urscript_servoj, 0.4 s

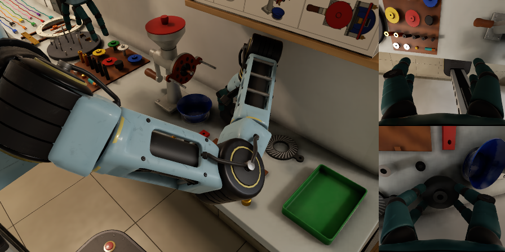R joints 37 33 -33 84 -118 91 122, 527 -197 48, 4 33 -94, 10 94 33, 52, tips 19 -37 131, 19 31 131, -19 31 131, -19 -37 131. L joints 90 65 -80 118 95 -99 143, 417 253 223, 0 0 -100, 0 -100 0, 112, tips 19 66 131, 19 -66 131, -19 -66 131, -19 66 131. Torso joints 703. Base. Camera -2 -539 595, 52 51 -69, 64 -76 -8
servoj([0.6480, 0.5808, -0.5776, 1.4713, -2.0668, 1.5924, 2.1311]) # right
rq_move(137) # right
set_thumb([0.019, -0.037, 0.131]) # right
set_index([0.019, 0.031, 0.131]) # right
set_middle([-0.019, 0.031, 0.131]) # right
set_ring([-0.019, -0.037, 0.131]) # right
servoj([1.5724, 1.1423, -1.4009, 2.0536, 1.6510, -1.7219, 2.4888]) # left
rq_move(0) # left
set_thumb([0.019, 0.066, 0.131]) # left
set_index([0.019, -0.066, 0.131]) # left
set_middle([-0.019, -0.066, 0.131]) # left
set_ring([-0.019, 0.066, 0.131]) # left
set_torso([0.703])
set_base([0.000, 0.000, 0.0000])

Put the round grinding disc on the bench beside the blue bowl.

servoj([0.7887, 0.4919, -0.7716, 1.3671, -2.2862, 1.6928, 2.2184]) # right
rq_move(171) # right
set_thumb([0.019, -0.022, 0.128]) # right
set_index([0.019, 0.006, 0.123]) # right
set_middle([-0.019, 0.007, 0.124]) # right
set_ring([-0.019, -0.013, 0.126]) # right
servoj([1.5723, 1.1436, -1.4006, 2.0549, 1.6518, -1.7213, 2.4888]) # left
set_base([0.000, 0.000, -0.0001])
